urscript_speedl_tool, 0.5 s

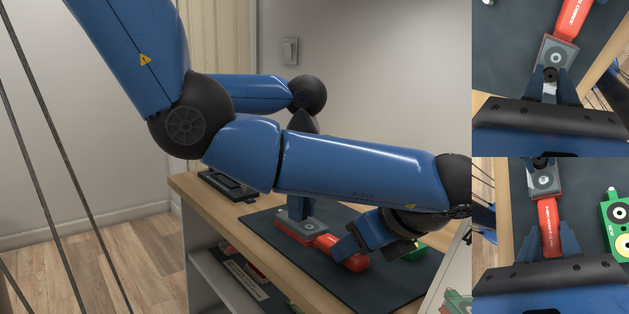R 180 332 533, -33 74 58, 87 0 49, 33. L 120 314 641, 0 100 0, -78 0 -63, 25. Base. Camera 364, -1 30 95, 100 2 0

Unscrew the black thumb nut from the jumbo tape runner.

speedl(in_tool([0.000, 0.000, 0.000, 0.00, 0.00, 0.00]), a=5) # right
rq_move(255) # right
speedl(in_tool([0.000, 0.000, 0.001, -0.01, -0.01, -0.61]), a=5) # left
rq_move(147) # left
set_base([0.000, 0.000, 0.000])
